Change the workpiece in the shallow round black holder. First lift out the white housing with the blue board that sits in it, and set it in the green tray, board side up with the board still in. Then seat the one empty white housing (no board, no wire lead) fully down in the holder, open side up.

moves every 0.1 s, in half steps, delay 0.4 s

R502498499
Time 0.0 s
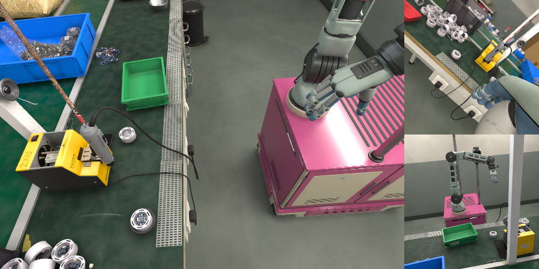C553 R563589333500600500400500493081t513490603i518589604m503590605r489590602l476588586e608524438

hold
Ri501500500r500491501l500498501
Rm501500500r500464495l502480506
Ri502500500m502500500r502447472l505455497
Rr502458456l506449473
Rr502482464l503470461
Rl502491469
Rl500500489
Rr500500496l500500496
R497498499r500500498l500500498
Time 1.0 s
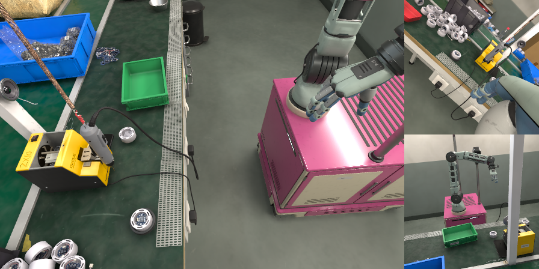C553 R563589333500600500400500493081t513490603i520589604m505590605r491534567l482534572e608524438

R490498497500498500500r500500498
R477500493500496500500
R462502488500496500500
R445502481500494500500
R433504478500492500500
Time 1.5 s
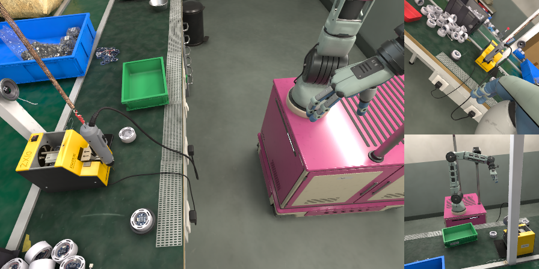C553 R562589332500600500400500493081t513489603i520589604m505590605r492533557l482532551e608524438

R426506475500490500500
R423510472500490500500
R418514471499490503500
R416516472499488503500
R412520471500490500500
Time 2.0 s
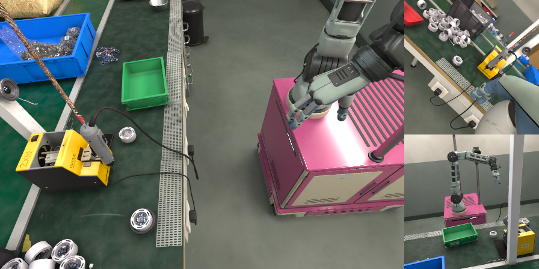C553 R548590328500600500401501487081t513489603i520589604m505590605r492533556l482532550e605525430

R412522471500490500500
R414522470498490501500
R416526472498490501500
R419528473498490501500
R415528474498490501500
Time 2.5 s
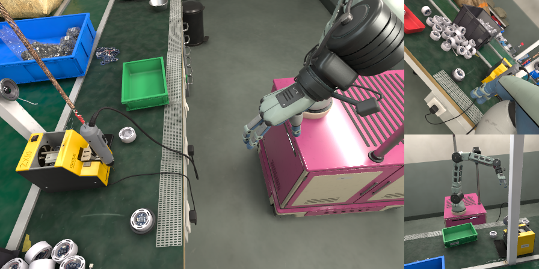C553 R527595320500600501402501478081t513489603i520589604m505590605r492533556l482532550e599526419

R413530475501490502500
R413534475501490502500
R415534474498492501500
R415534474498492501500
R419534473498490501500e441538457
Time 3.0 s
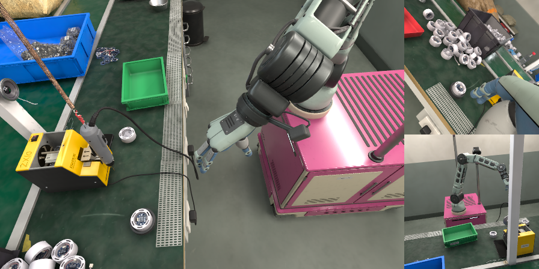C553 R500603312501600500405501468081t513489603i520589604m505590605r492533556l482532550e584532402

R422536476500490500500
R424542482500492500500
R430548486498494501500
R437548483499494503500
R441548482499494503500
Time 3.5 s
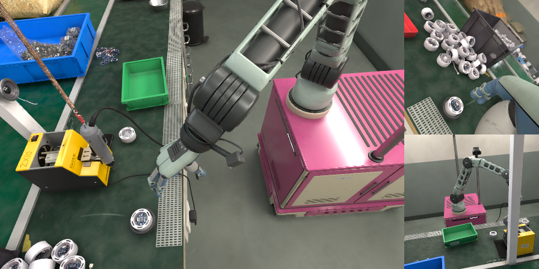C553 R477613304500600500409500459081t513489603i520589604m505590605r492533556l482532550e567542390

R448542484500494500500
R456536488500496500500
R469528490498496501500
R482516496
R491506499
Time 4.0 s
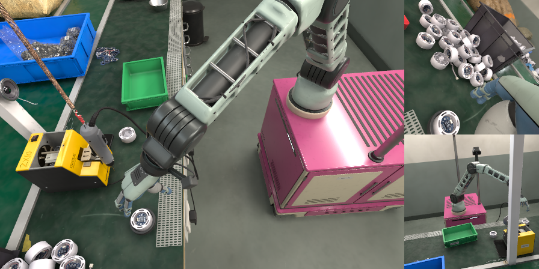C553 R460626300500600500411500454081t513489603i520589604m505590605r492533556l482532550e554552384

R498500501
R501498502
hold
hold
hold
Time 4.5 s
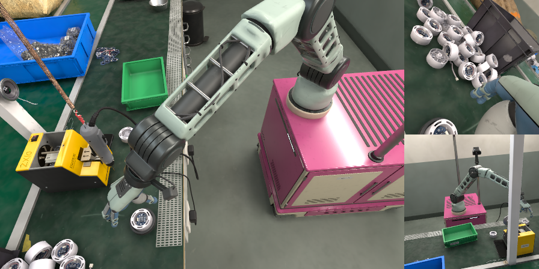C553 R451633297500600500412500452081t513489603i520589604m505590605r492533556l482532550e547559382

R503496501
R503494503
hold
R503496501
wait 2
R503502501t500505501i500494501m500495500
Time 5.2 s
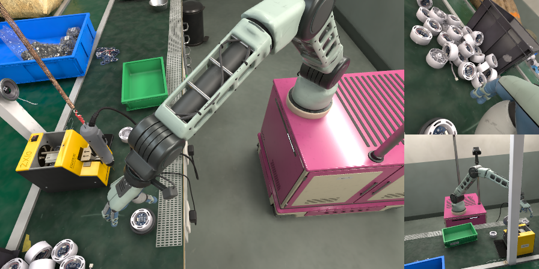C553 R452632298500600500412500452081t513489603i520589604m505590605r492533556l482532550e547558382

R501508502
R500518500t500505501m500495500
R500526500t500506501i500498500m500499500r500501499
R502530499t500501500i501500500m500498500
R501530502i500501500m500499500
R501524502i500501500
R501514502
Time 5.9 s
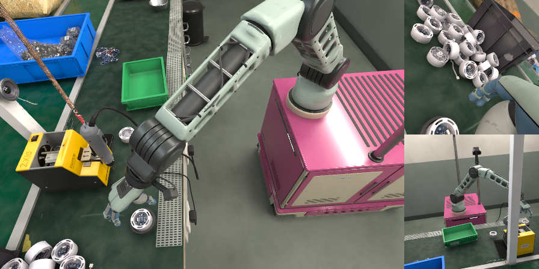C553 R452636298500600500412500452076t513495604i520583605m505584605r492533556l482532550e546559381

R500504500
hold
hold
hold
R503502501
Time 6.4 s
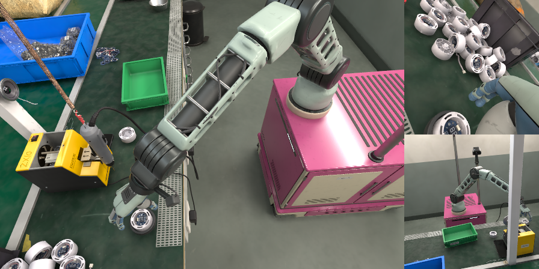C553 R451642298500600500412500452075t513496604i520583605m505583605r492534555l482532550e545561380

R503508503
R501516504
R499520503
R499524503
R499524503
R499518503
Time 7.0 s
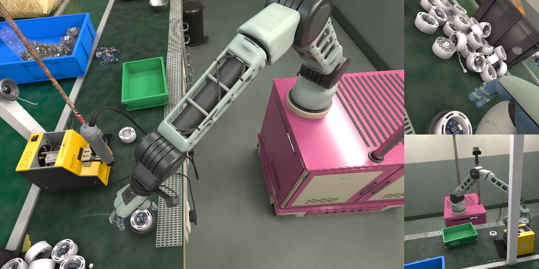C553 R451644298500600500412500452075t513496604i520583605m505583605r492534555l482532550e545562379

R501510504
R503504503
hold
hold
hold
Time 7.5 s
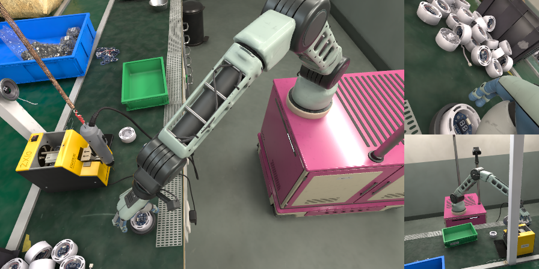C553 R450650298500600500412500452075t513496604i520583605m505583605r492534555l482532550e544563378

Rt500506500i500495500m500495500
hold
Rt500505500i500495500m500495500
Rt500505500i500495500m500495500
Rt500505500i500495500m500495500
Rt500505500i500495500m500495500
Rt500505500i500495500m500495500
